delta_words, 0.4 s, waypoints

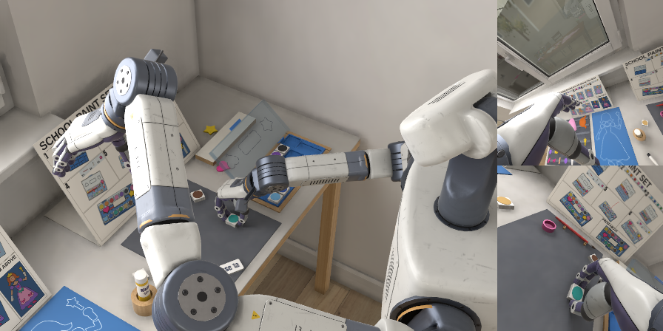R -53 1294 1161, 0 100 0, -84 0 54, 27, tips 15 24 125, 24 66 126, 7 66 126, -10 40 66, -21 39 60. L -252 792 827, 0 100 0, 98 0 -21, 96, tips 15 12 123, 21 -106 124, 4 -106 125, -13 -107 122, -28 -104 102. Base. Camera 1310, -1 69 72, 100 1 0

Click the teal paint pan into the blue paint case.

R right 1 up 2 close 17t502521494i498490497m499491496r500500497l501500497 L right 0 B500500500
